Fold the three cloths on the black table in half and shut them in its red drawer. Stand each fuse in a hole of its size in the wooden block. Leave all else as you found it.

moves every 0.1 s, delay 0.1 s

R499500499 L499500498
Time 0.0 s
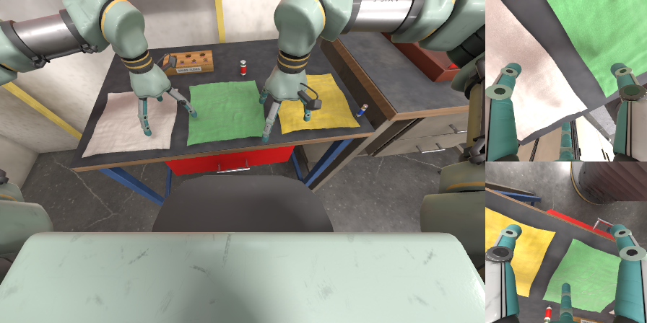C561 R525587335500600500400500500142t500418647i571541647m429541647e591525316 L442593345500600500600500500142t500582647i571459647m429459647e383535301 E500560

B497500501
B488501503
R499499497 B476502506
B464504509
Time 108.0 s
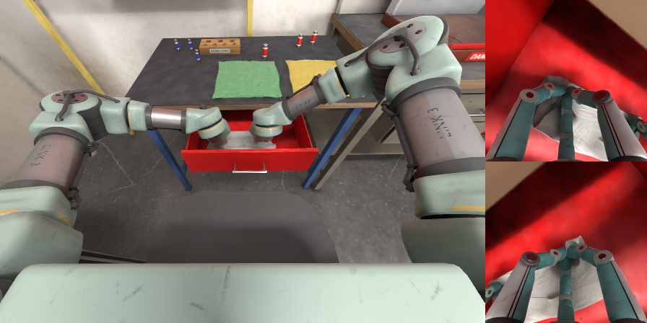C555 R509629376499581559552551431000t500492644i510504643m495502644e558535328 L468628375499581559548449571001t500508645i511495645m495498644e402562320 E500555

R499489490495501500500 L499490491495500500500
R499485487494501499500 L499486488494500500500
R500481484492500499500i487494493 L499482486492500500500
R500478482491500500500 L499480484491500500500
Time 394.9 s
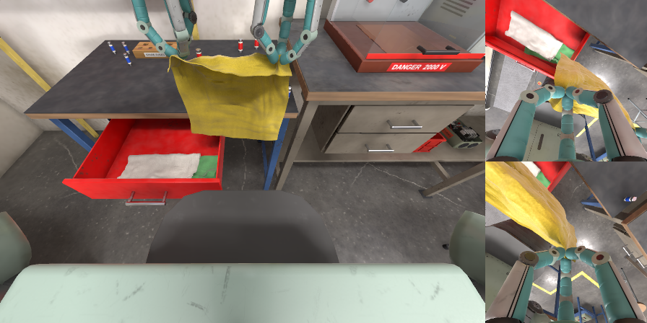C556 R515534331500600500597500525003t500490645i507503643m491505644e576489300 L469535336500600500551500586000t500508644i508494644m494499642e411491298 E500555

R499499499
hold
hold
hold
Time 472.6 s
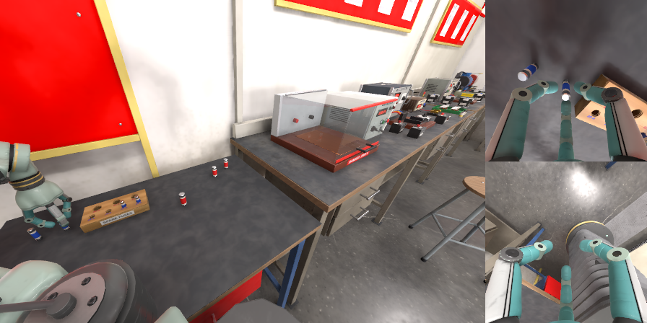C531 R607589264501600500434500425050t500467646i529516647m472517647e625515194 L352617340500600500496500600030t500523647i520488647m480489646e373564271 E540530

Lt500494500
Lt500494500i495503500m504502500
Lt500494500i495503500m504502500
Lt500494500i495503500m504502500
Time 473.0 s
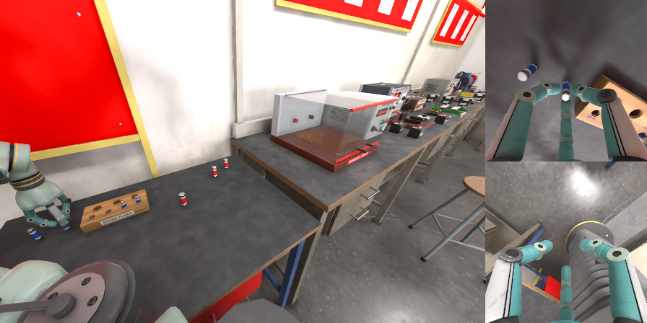C531 R607589264501600500434500425050t500467646i529516647m472517647e625515194 L352617340500600500496500600018t500516647i515491647m484491646e373564271 E540530

Lt500494499i495503499m504502500
Lt500498499i499501499m501500500
Lt500492496i490506494m509506495
Lt500486491i481511487m518511488
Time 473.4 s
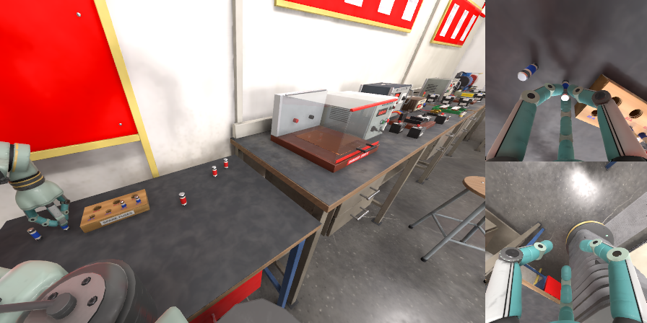C531 R607589264501600500434500425050t500467646i529516647m472517647e625515194 L352617340500600500496500600011t500511647i512493647m486492647e373564271 E540530

Lt500481488i476514482m524514483
Li477514483m523513484
Lt500483490i477513484
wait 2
L501494498
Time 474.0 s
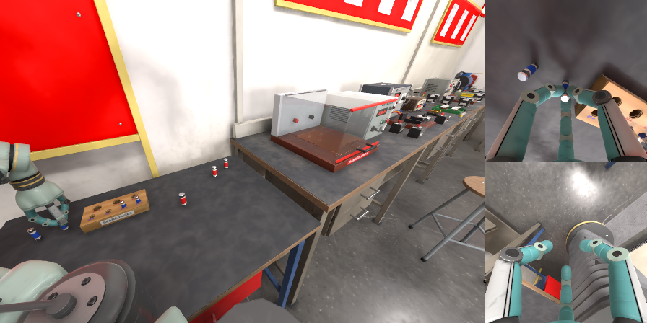C531 R607589264501600500434500425050t500467646i529516647m472517647e625515194 L352617340500600500496500600008t500509646i510494646m488493646e373564271 E540530

L501487498e501497512
L501479498e502493513
L502473499
L508471501
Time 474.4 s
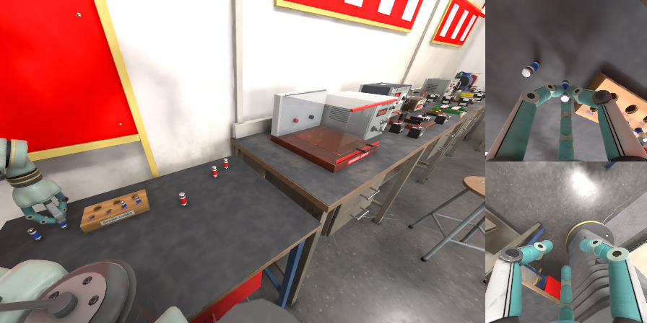C531 R607589264501600500434500425050t500467646i529516647m472517647e625515194 L352613340500600500496500600008t500509646i510494646m488493646e374563271 E540530

L515473505
L524480509
L530488512
L536495514
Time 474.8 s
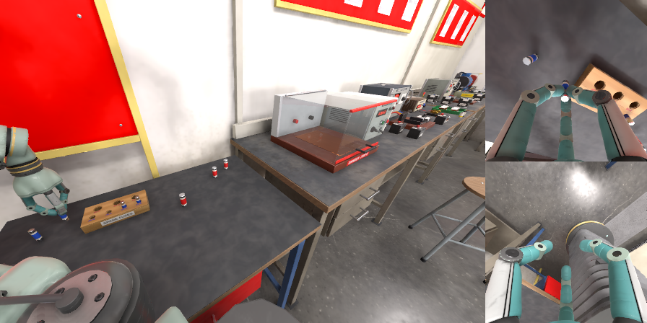C530 R607590264501600500434500425050t500467646i529516647m472517647e625515195 L357606343500600500496500600008t500509646i510494646m488493646e374558272 E540530

L539498516e505507522
L541500517e505510526
L542500517
L539499515
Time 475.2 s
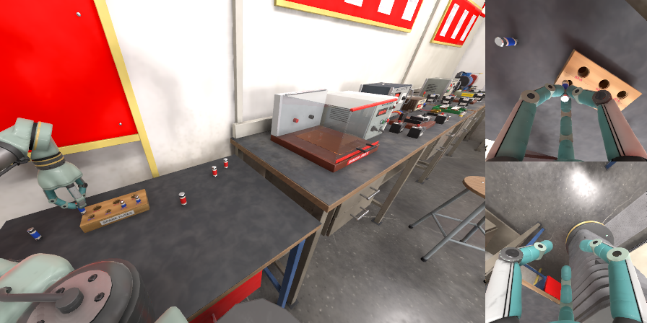C531 R607589264501600500434500425050t500467646i529516647m472517647e625515194 L369605348500600500496500600008t500509646i510494646m488493646e374558276 E540530

L534502513
L526504510
L519506507
L512505504
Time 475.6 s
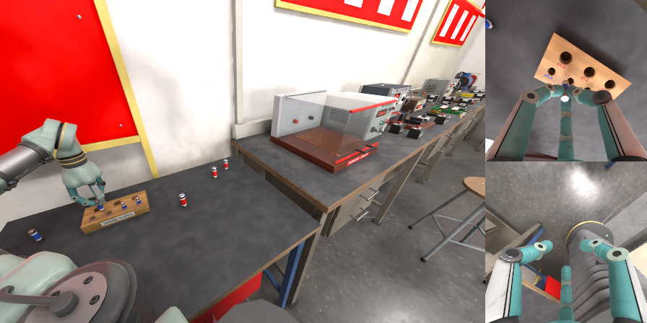C531 R607590264501600500434500425050t500467646i529516647m472517647e625515195 L379607353500600500496500600008t500509646i510494646m488493646e375561281 E540530

Lm524512484
L503501499501501500500
hold
hold
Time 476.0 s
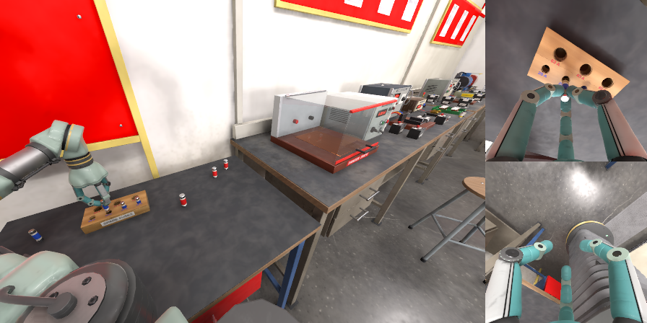C531 R607590264501600500434500425050t500467646i529516647m472517647e625515194 L381608354500600500496500600008t500509646i510494646m488493646e376562282 E540530

hold
L499500499
L499503500
L499505501
L500505500
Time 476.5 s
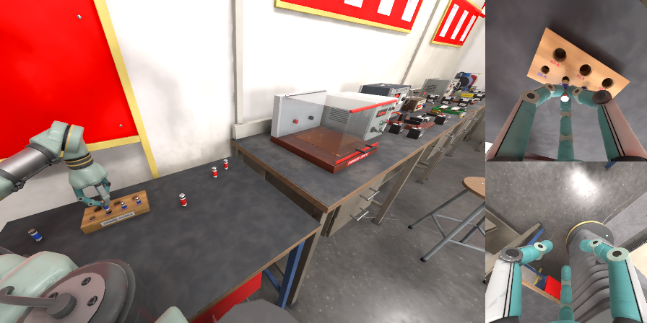C531 R607590264501600500434500425050t500467646i529516647m472517647e625515195 L381609354500600500497500600008t500509646i510494646m488493646e376563282 E540530

L500505499
L500504498
L500504498
L501504498
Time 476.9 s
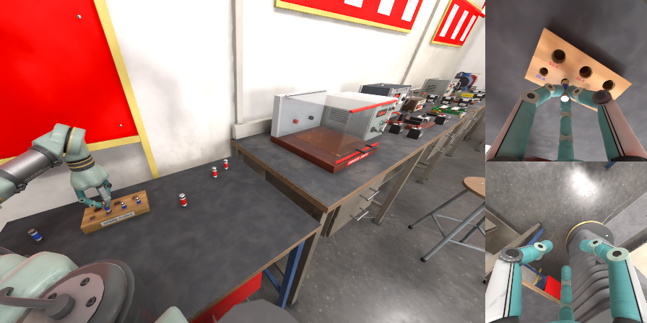C531 R607590264501600500434500425050t500467646i529516647m472517647e625515194 L381610354500600500497500600008t500509646i510494646m488493646e376563282 E540530

L501505499
L501506499
L500506499
L500506498
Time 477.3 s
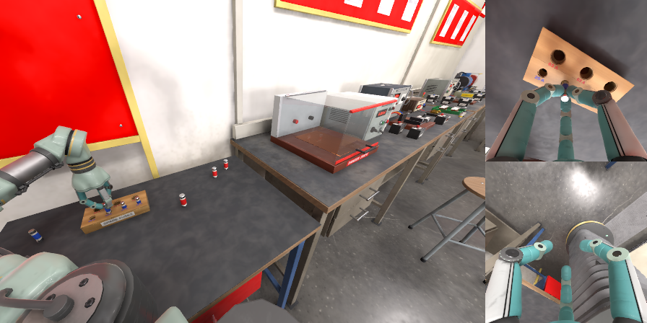C531 R607590264501600500434500425050t500467646i529516647m472517647e625515195 L381612354500600500497500600008t500509646i510494646m488493646e376564282 E540530

L500507498
L500507498
L501506498
L501505498
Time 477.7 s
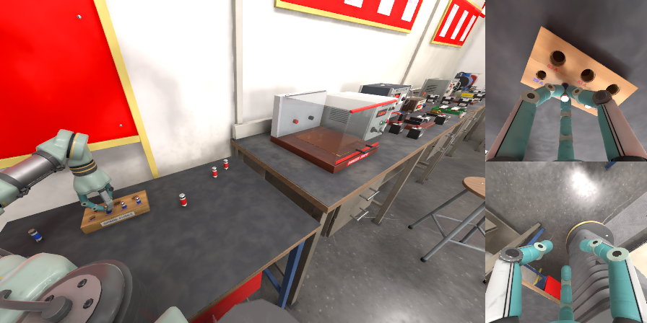C531 R607590264501600500434500425050t500467646i529516647m472517647e625515195 L381615354500600500497500600008t500509646i510494646m488493646e376565282 E540530

L501504498
L500503498
L500503499
hold
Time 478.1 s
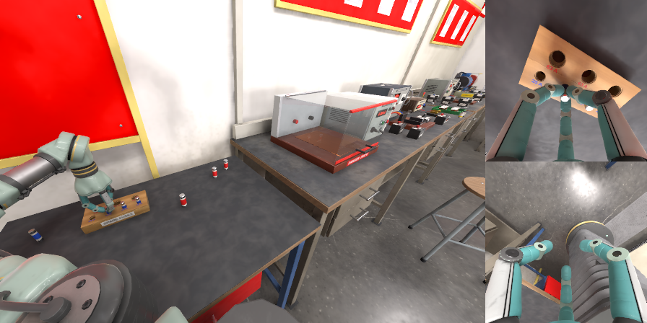C531 R607590264501600500434500425050t500467646i529516647m472517647e625515195 L381616354500600500497500600008t500509646i510494646m488493646e376566282 E540530

L500502499
L501502498
hold
L501503498
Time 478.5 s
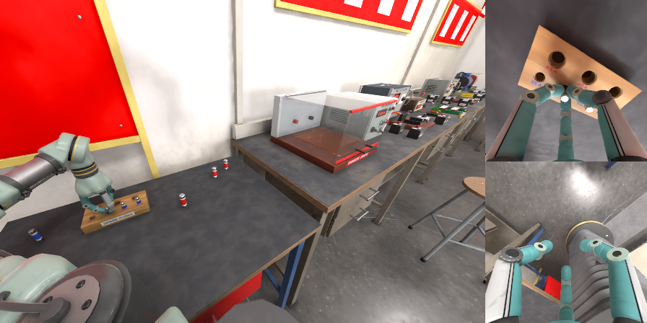C531 R607590264501600500434500425050t500467646i529516647m472517647e625515195 L381617354500600501497499600007t500509646i510494646m488493646e376566282 E540530

L500499499t500484491i477512485m524513483
hold
hold
hold
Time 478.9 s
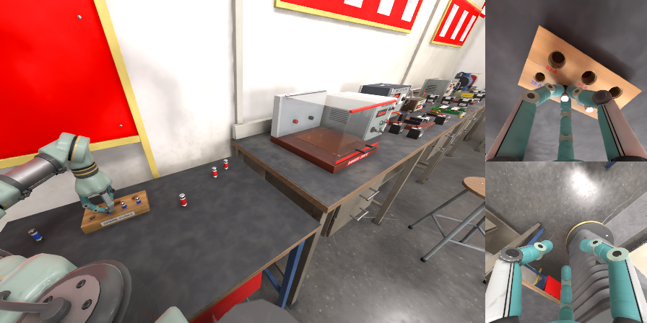C530 R607590264501600500434500425050t500467646i529516647m472517647e625515195 L381617355500600500497500600008t500509646i510494646m488493645e376566282 E540530

R500500498
hold
L501500498t500489494i484508490m516509490
Lt500497499i496502498m504502498
Lt500501500i501500500m499500500
Lt500502500i502499500m498499500
Lt500503500i503498500m497498500
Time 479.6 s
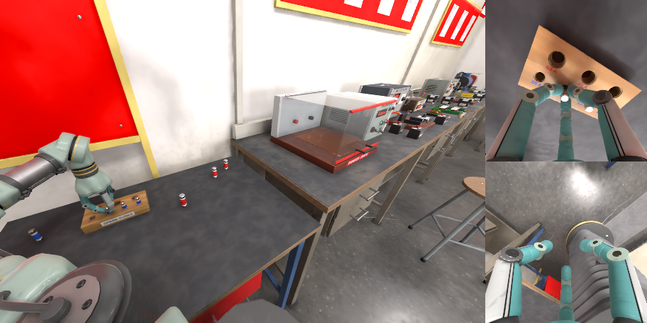C531 R607590264501600500434500425050t500467646i529516647m472517647e625515195 L381617354500600501497499600011t500511646i512493646m487492646e376566282 E540530

Lt500507500i504497500m496497500
L500499498t500511500i507496500m493496500
Lt500509500m495498500
hold
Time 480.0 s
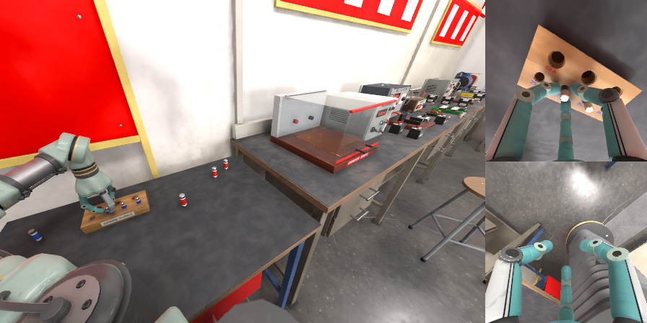C531 R607590264501600500434500425050t500467646i529516647m472517647e625515195 L381617354500600500497500600025t500520646i517490646m482489646e376566282 E540530

hold
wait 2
L501498498
L501495498
L501491498m500500501
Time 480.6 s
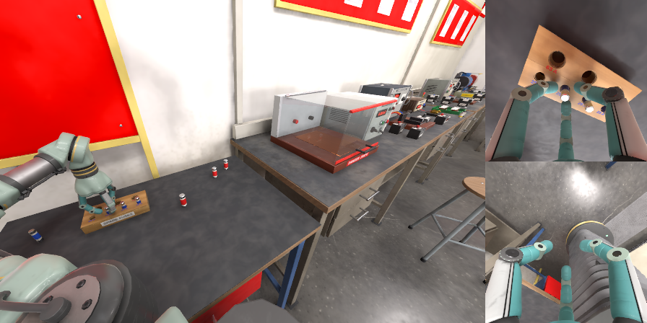C531 R607590264501600500434500425050t500467646i529516647m472517647e625515195 L381617354500600500497500600030t500523646i520488646m480489646e376566282 E540530

L500487498
L500485499
L500484499
L501485499
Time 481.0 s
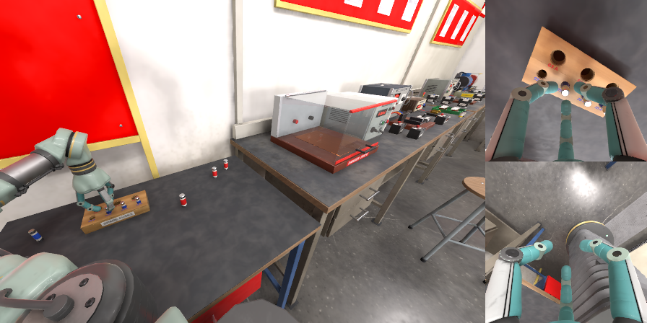C531 R607590264501600500434500425050t500467646i529516647m472517647e625515195 L381613354500600501497499600030t500523646i520488646m480488647e376564282 E540530

hold
L501494498
hold
hold
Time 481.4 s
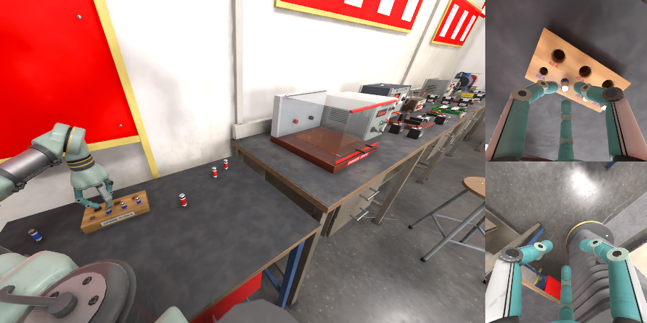C531 R607590264501600500434500425050t500467646i529516647m472517647e625515195 L381610354500600501497499600030t500523646i520488646m480488647e376562282 E540530

hold
L492499494
L484498490
L472497484500499500500e499499497
L462496479e498499493
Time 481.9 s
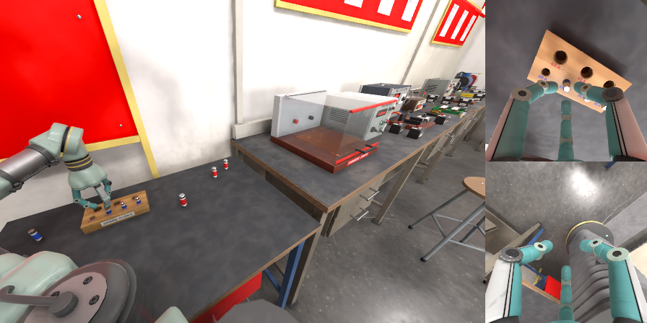C531 R607590264501600500434500425050t500467646i529516647m472517647e625515195 L379610353500600500497500600030t500523646i520488646m480488647e375562281 E540530

L454495475
L450496472
L449497472
L449497472
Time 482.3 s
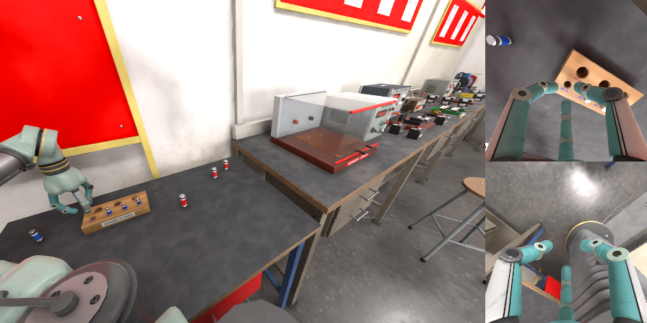C530 R606586267501600500433500426050t500467646i529516647m472517647e624511198 L366605352500600500497500600030t500523646i520488646m480488647e373556280 E540530

L450497473e500495499
L452498473e500496503
L456499475e500497508
L461500478e501497510
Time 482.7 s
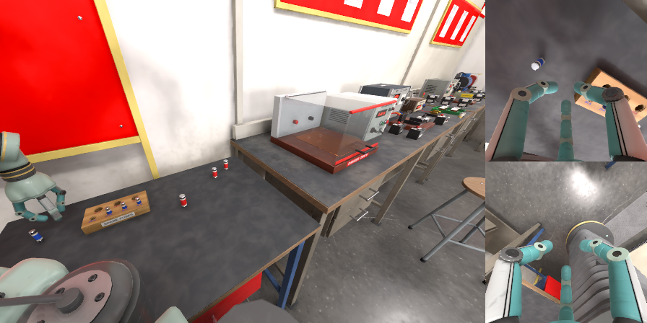C530 R606586267501600500433500426050t500467646i529516647m472517647e624511198 L350604344500600500497500600030t500523646i520488646m480488647e372554276 E540530

L469505482e501501511
L478510486e500505513
L487513491e500509513
L494514495
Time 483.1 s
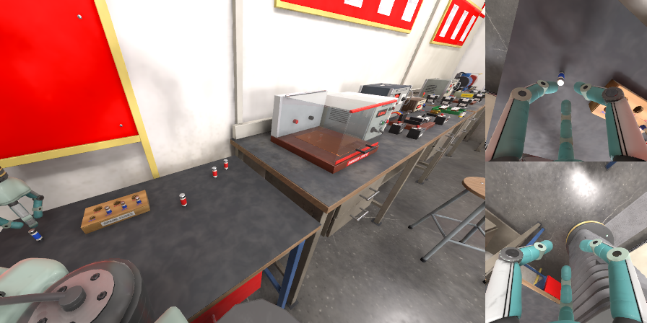C531 R607590264501600500434500425050t500467646i529516647m472517647e625515195 L339609333500600500496500600030t500523646i520488646m480488647e373557269 E540530

L498514497
L500513498
L501513498
L501512498
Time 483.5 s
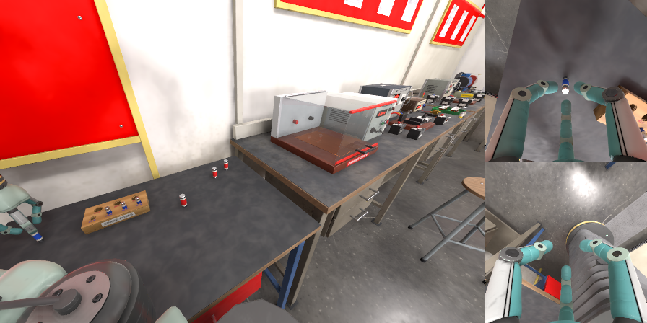C530 R606586267501600500433500426050t500467646i529516647m472517647e624511198 L337610338500600500497500600030t500523646i520488646m480488647e372556274 E540530

L501511498
L501509499500500500500
hold
hold
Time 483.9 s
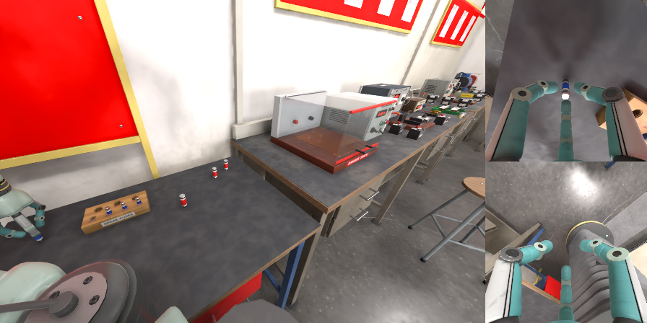C530 R606586267501600500433500426050t500467646i529516647m472517647e624511198 L337613338500600500497500600030t500523646i520488646m480488647e372558274 E540530

hold
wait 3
Lt500496500i496502500m505503500
hold
Lt500496500i496502500m505503499
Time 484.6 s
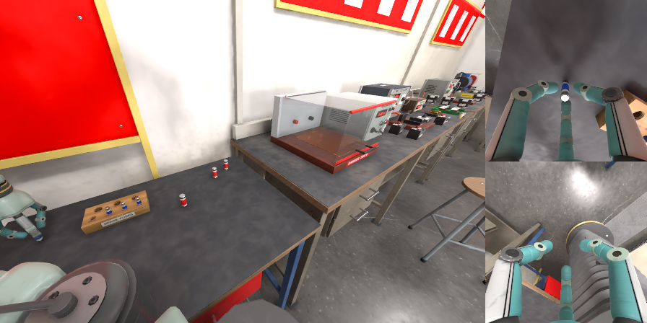C530 R606586267501600500433500426050t500467646i529516647m472517647e624511198 L337614338500600500497500600026t500521646i519489646m482490647e372558274 E540530

Lt500496500i496502500m505503499
L500500498t500496500i496502500m505503500
Lt500496500i496503500
Lt500496500i496503500m504502500
